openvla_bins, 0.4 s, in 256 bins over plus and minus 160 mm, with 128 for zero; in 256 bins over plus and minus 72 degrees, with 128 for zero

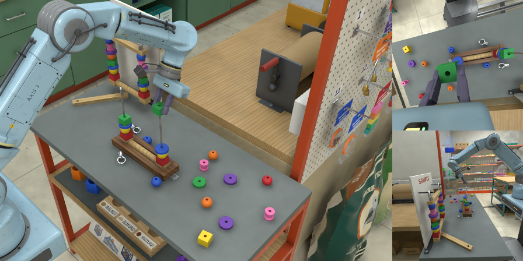R -110 -72 1186, -35 90 28, -74 -44 51, 29. Camera 963, 2 -76 -65

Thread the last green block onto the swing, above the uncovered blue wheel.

127 165 160 128 128 128 0
